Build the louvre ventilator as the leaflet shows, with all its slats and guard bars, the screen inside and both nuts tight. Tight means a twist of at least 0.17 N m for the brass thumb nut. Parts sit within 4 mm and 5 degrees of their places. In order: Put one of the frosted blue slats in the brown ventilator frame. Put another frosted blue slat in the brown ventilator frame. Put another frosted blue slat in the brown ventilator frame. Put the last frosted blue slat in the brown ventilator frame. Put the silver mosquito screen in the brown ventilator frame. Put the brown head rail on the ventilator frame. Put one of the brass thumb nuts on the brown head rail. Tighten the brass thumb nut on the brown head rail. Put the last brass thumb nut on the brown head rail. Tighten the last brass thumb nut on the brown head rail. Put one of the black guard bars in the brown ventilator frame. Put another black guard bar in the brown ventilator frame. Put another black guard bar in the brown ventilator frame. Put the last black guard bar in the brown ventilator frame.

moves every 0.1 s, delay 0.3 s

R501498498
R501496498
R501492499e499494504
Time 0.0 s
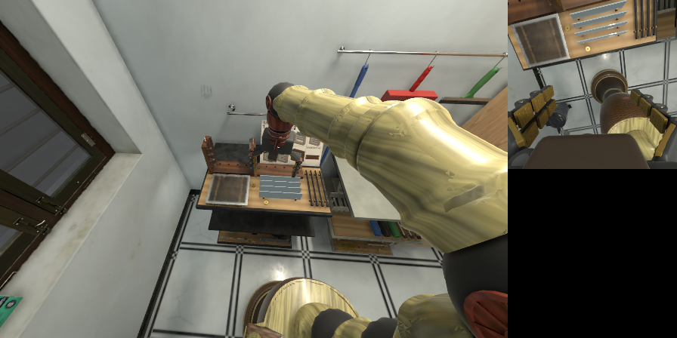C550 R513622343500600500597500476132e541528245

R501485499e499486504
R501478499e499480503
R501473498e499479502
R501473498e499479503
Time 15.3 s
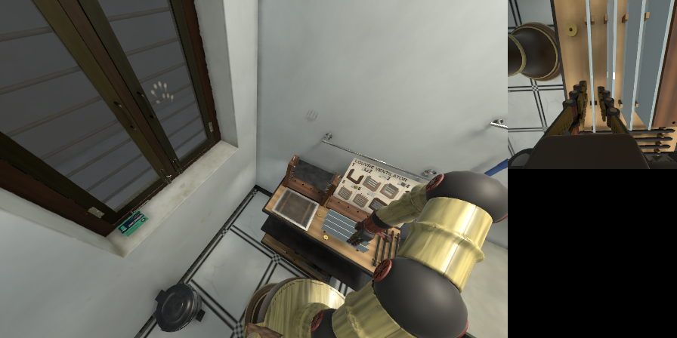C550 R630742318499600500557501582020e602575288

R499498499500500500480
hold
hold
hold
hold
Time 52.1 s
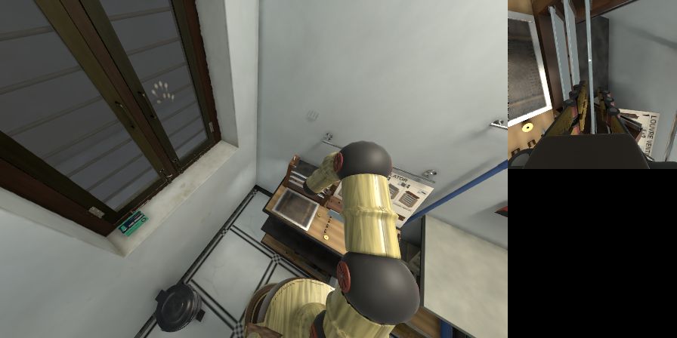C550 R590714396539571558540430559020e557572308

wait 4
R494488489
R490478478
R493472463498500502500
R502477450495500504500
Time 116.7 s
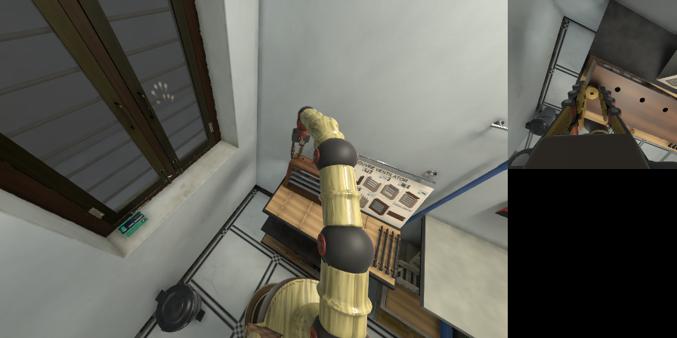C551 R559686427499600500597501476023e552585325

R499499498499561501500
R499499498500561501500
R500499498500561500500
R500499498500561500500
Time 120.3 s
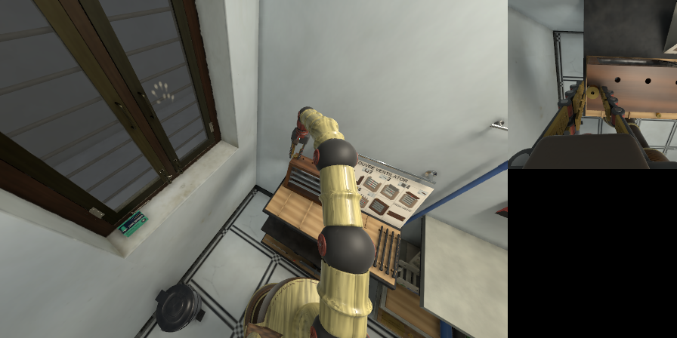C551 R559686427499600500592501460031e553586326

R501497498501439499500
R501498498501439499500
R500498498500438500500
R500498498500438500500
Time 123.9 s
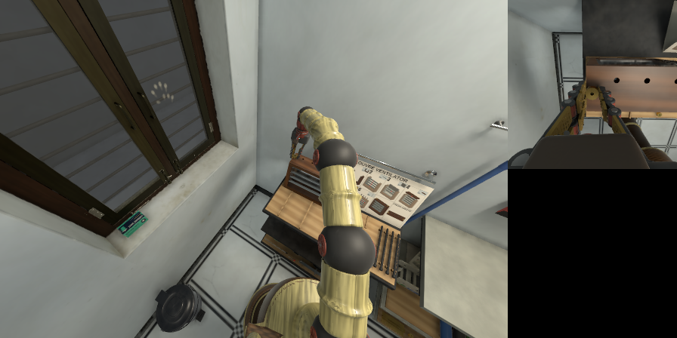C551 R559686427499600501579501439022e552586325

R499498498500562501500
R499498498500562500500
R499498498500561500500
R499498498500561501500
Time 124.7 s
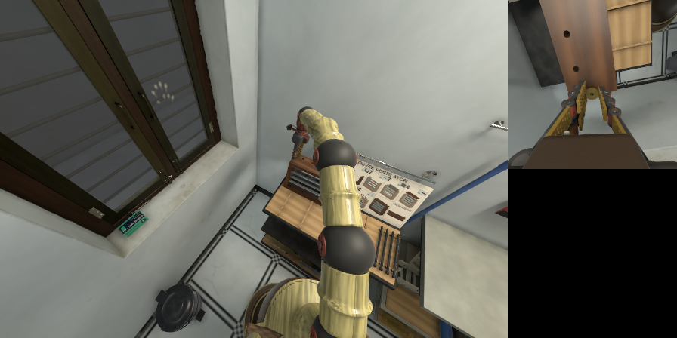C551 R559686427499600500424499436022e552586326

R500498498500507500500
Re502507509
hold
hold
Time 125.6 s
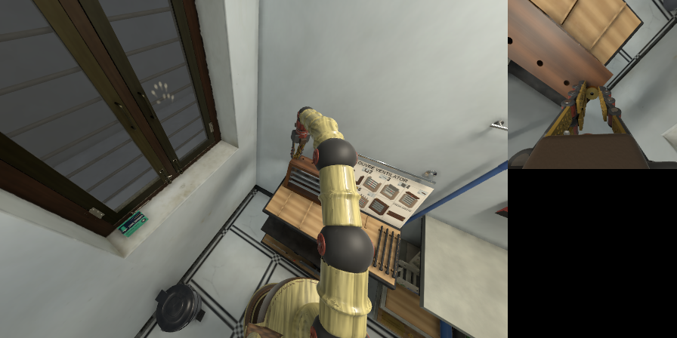C551 R559686427499600500401499486022e552585326

hold
hold
R502498498500487500500
R502498498501465500500
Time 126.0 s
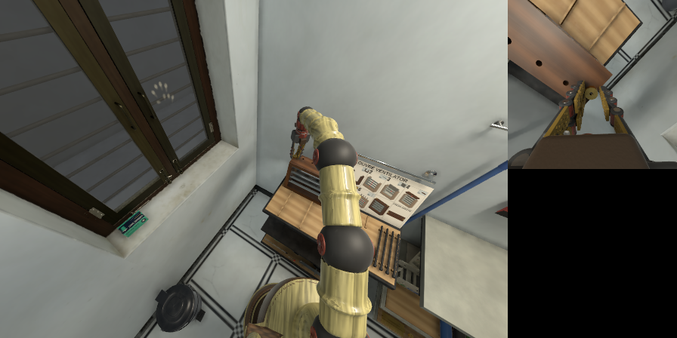C551 R559686427499600500401499486030e552586326

R501498499501449500500
R501498498501444500500
R501498498500443500500
R501498498500443500500
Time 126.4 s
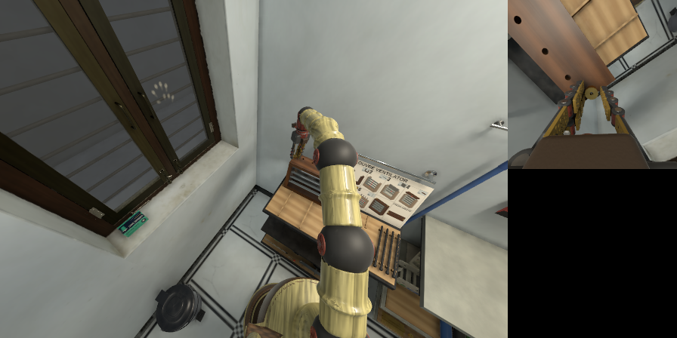C551 R559687427499600500411499455030e552585326

R501498498501443500500
R501498498501443500500
R501498498501443500500
R501498498500442499500
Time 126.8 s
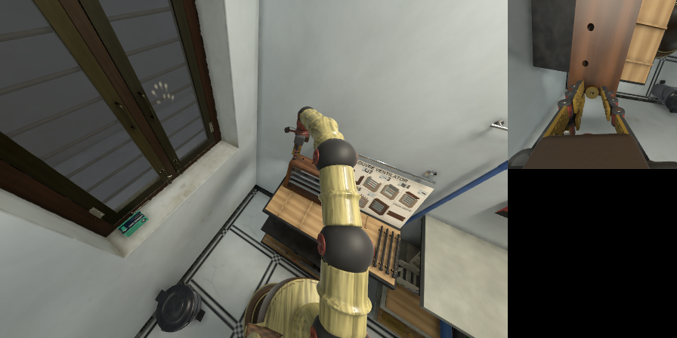C551 R559686428499600500473500404030e553586326

R501498498500442499500
R500498498500443500500
R500498498500443500500
R501498498500443500500
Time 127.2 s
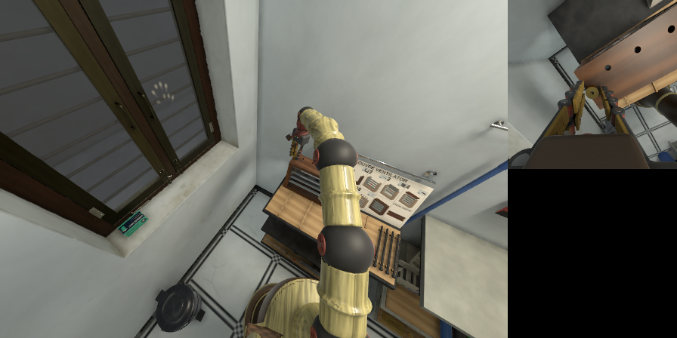C551 R559686427499600500554501416030e552586326

R501498498501443500500
R501498498501443500500
R501498498500443500500
R501498498500443500500
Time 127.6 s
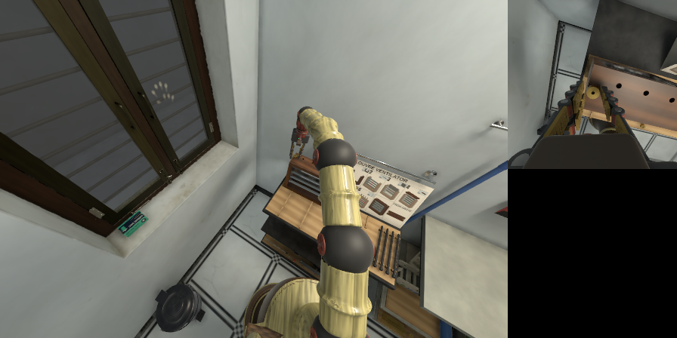C551 R559686428499600500598501483030e552586326

R501499498500443500500
R501498498501443500500
R501498498501443500500
R501498498501443500500
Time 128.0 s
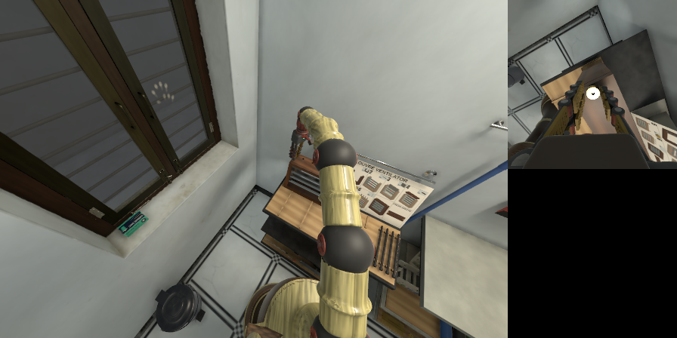C551 R559686428499600500579501561030e553586326

R501498498500442500500
R500498498500442500500
R500498499501443500500
R501498498501443500500
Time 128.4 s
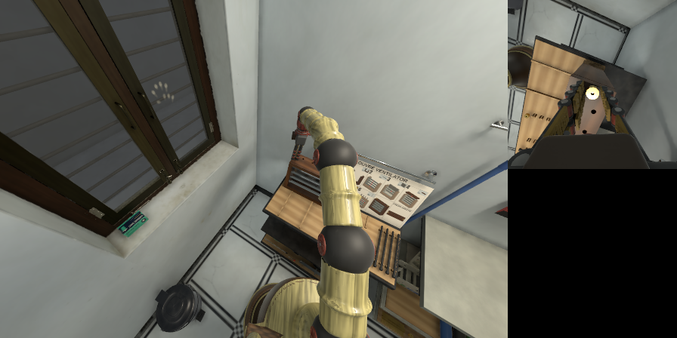C551 R559686428499600500508500600030e553586326

R501498498501443500500
R501498498501443500500
R501498498501455500488
R501498498500477500500
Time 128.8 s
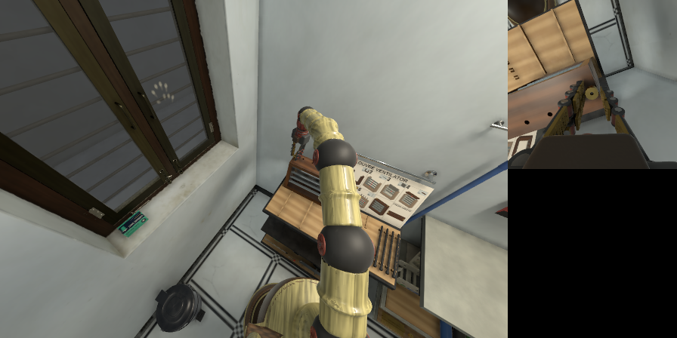C551 R559686428499600500432499573031e553586326

hold
hold
Re500505506
hold
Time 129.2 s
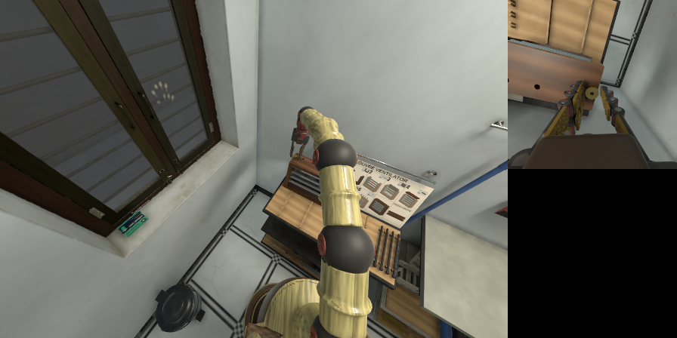C551 R559686428499600500404499530030e553586326

hold
R500497498501500500494
R500497498500514500500
R500497498500537500500
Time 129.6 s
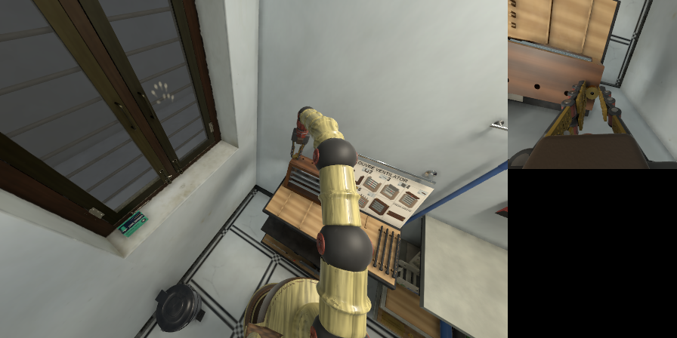C551 R559686428499600500405499530023e552586326

R500497498500555500500
R500497498500561500500
R500497498500561501500
R500497498500561501500
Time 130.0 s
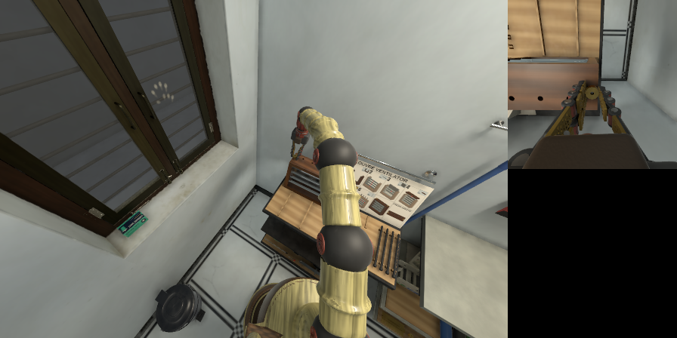C551 R559686427499600500420499561022e552585326

R500497498500562501500
R500497498499562501500
R500497498499562501500
R500497498500562500500
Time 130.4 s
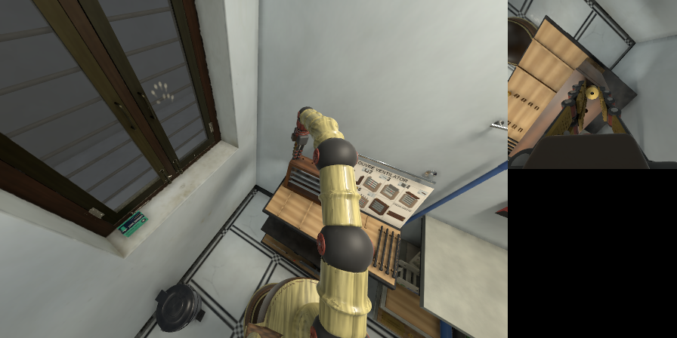C551 R559687427499600500497499600022e552585326

R499497498500562500500
R499498498500561501500
R499498498500561501500
R500497499500562501500
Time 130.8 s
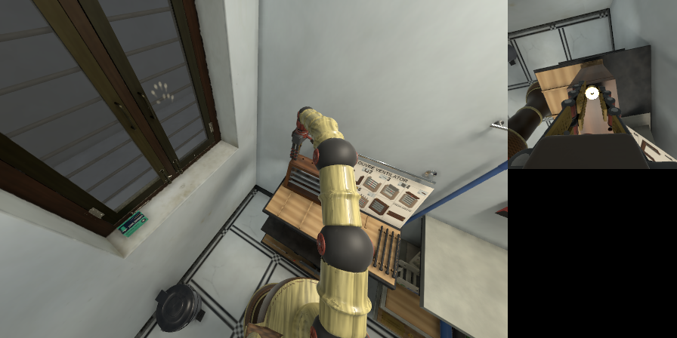C551 R559687427500600500577500564022e552585326

R500497499500562501500
R500497499500562501500
R500498499500562501500
R500498499501562501500
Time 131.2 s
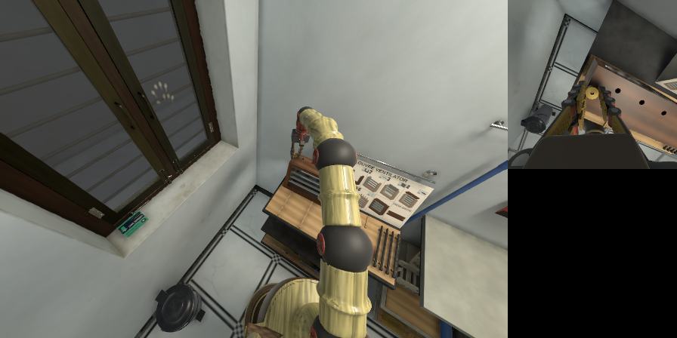C551 R559687427500600500598500480022e552586326

R500498499501561501500
R500498499500561500500
R500498499500562500500
R500498499500562500500
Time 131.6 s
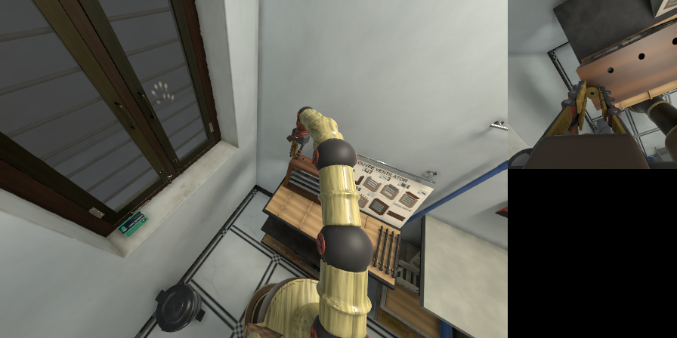C551 R559687428499600500546500411022e552586326

R500498499501562501500
R500498498501562501500
R500498498500562500500
R500498498500561500500
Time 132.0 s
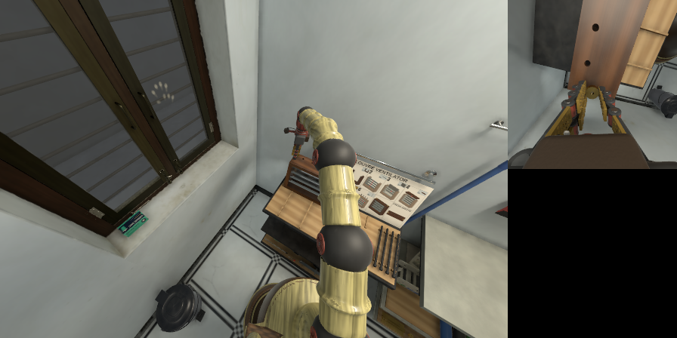C551 R559687428499600499459499409022e552586327

R500498498500548500500
R500498498500525501500
hold
hold
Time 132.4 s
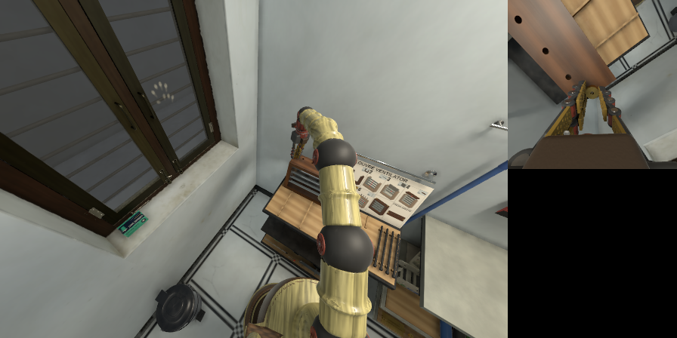C551 R559687428499600500404499473022e552586326

R500498498500499500514
R500498498500499500508
hold
hold
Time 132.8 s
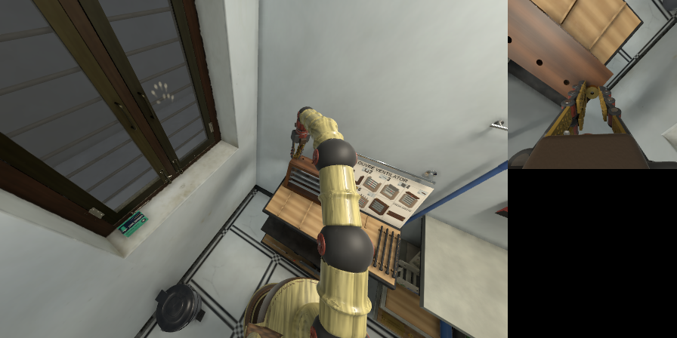C551 R559687428499600500401499486022e552586326

hold
hold
R502498498500496500500
R502498498500475500500
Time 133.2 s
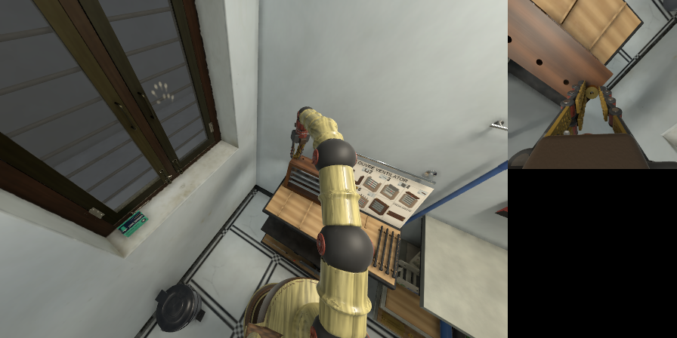C551 R559687428499600500401499485027e552586326

R502498498501453500500
R501498497501441500500
R500497497500438500500
R500497498500438500500
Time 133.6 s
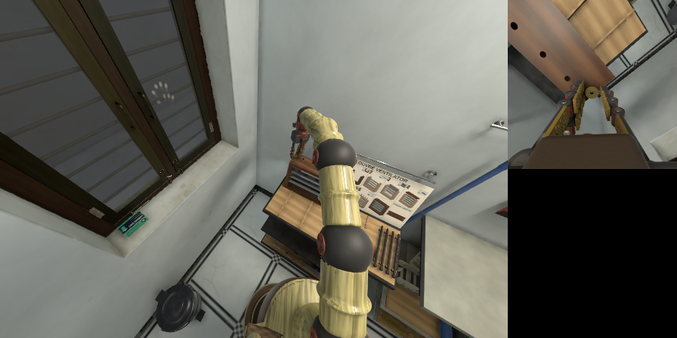C551 R559687428499600500407499462030e552586326

R501498499500438500500
R501499498500439500500
R501499498500439500500
R501498497501438500500
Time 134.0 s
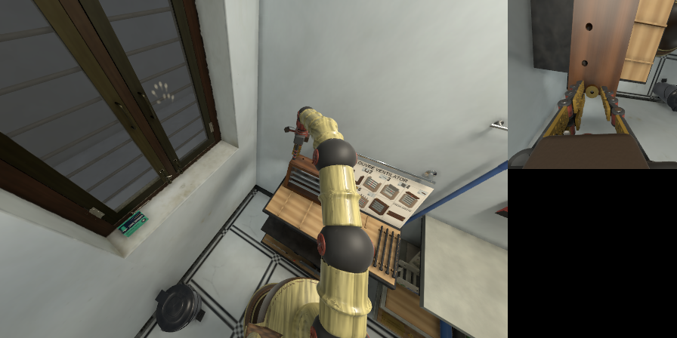C551 R559686428499600500471500404030e552586326

R501497497501438500500
R501497498500439500500
R501499498500439500500
R501500499500438500500
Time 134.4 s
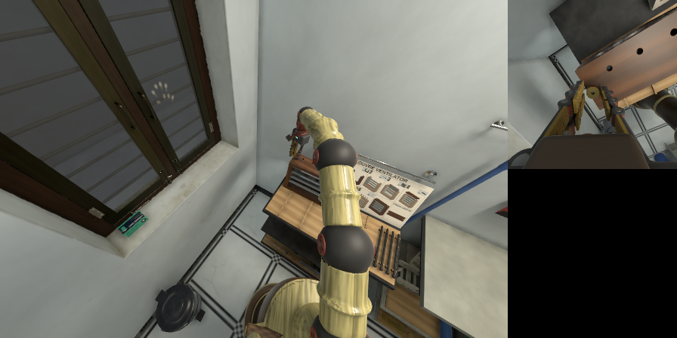C551 R559686427499600500557501418030e552586326

R501498498501438500500
R501497498501438500500
R501497497501438500500
R501498498500439499500
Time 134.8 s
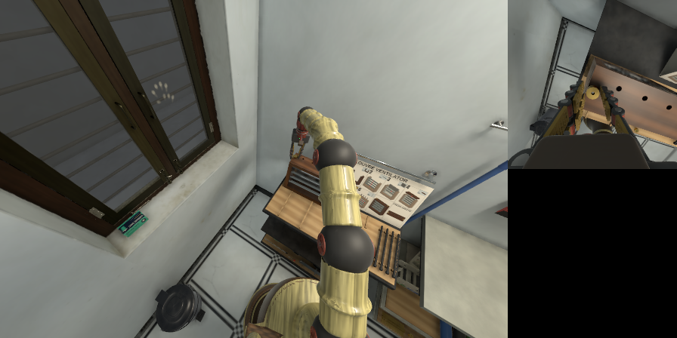C551 R559687428499600500600501493030e553586326

R500499498500439499500
R500499499500438500500
R501498498501438500500
R501497498501439500500
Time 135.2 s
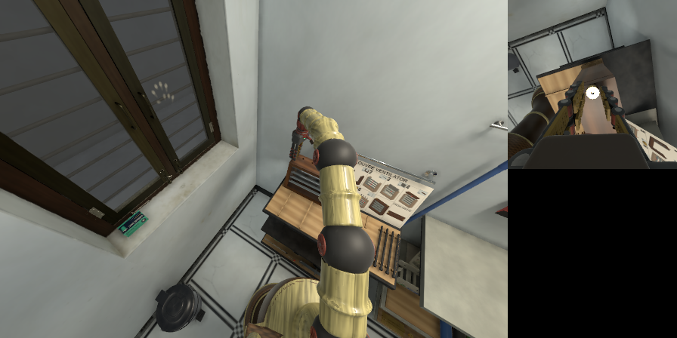C551 R559686428499600500568501573030e552586326

R501497497501439500500
R500498498500438500500
R501498498500438500500
R501498499500438500500
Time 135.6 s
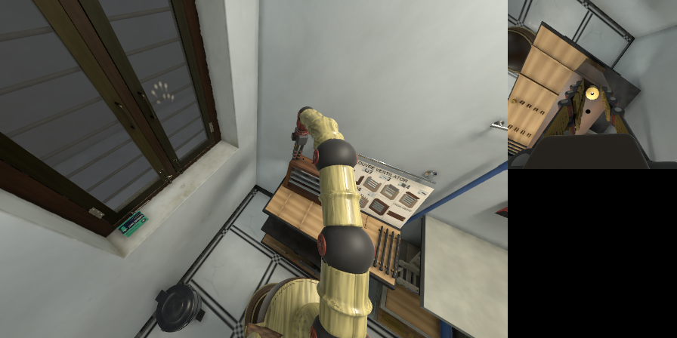C551 R559686427499600500485500599030e552586326

R501498498501443500488
R500498498501464500500
R500498497500486500500
R501498498
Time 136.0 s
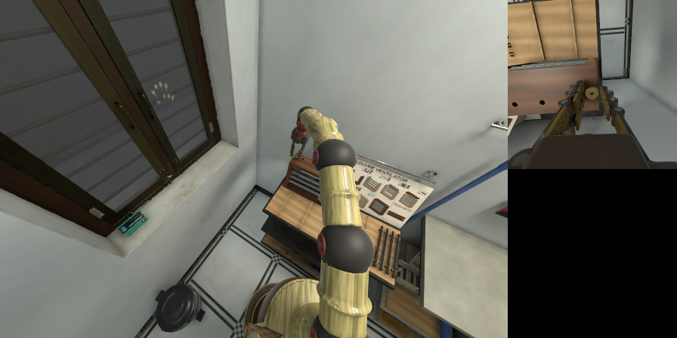C551 R559686428499600500413499550030e552586326

Re500506507
hold
R501498499501504500500
R501498499501525500494
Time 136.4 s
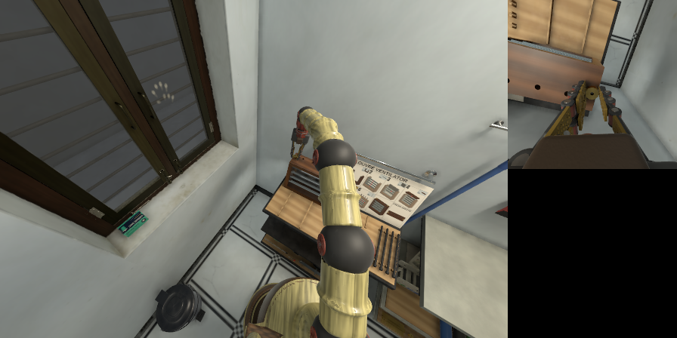C551 R559686428499600500405499530023e552586326

R501498498500548500500
R501498498500559501500
R501498498500561501500
R500498498500562500500
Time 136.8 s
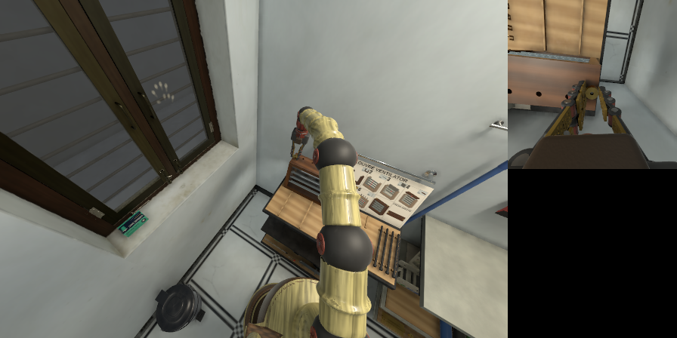C551 R559686428499600500414499552023e552585326

R500498497499562500500
R500498497499562500500
R500498497499562501500
R500498497500561501500
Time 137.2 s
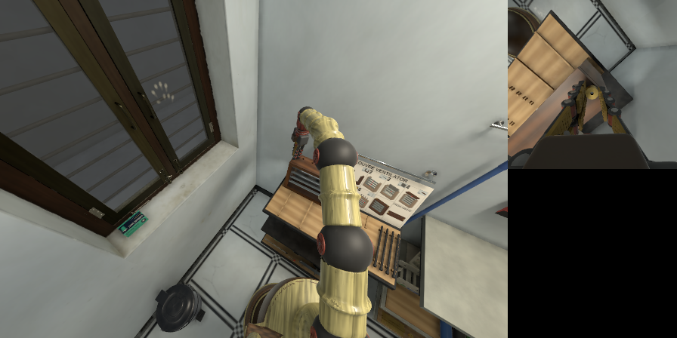C551 R559686428499600501487499599023e552585326

R500498497500561501500
R500498497499562501500
R500498497499562501500
R499498497499562501500
